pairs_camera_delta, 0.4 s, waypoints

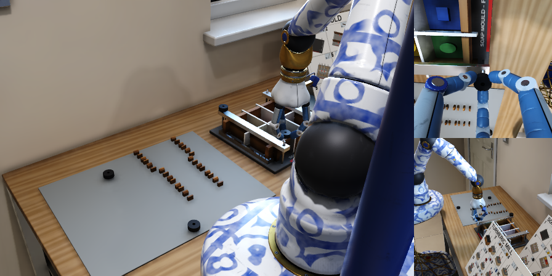R 198 -14 1049, -1 84 54, 20 53 -82, 21, tips 0 -19 146, 16 9 146, -16 9 146. Base. Camera 662, 1 -84 -54

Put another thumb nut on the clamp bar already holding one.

position x=+0 y=+9 z=+5 grip=-15 thumb thumb_x=+0 thumb_y=+12 thumb_z=-6 index index_x=-14 index_y=-8 index_z=-8 middle middle_x=+14 middle_y=-8 middle_z=-8 | base forward=+0 left=+0 turn_left=+0.0
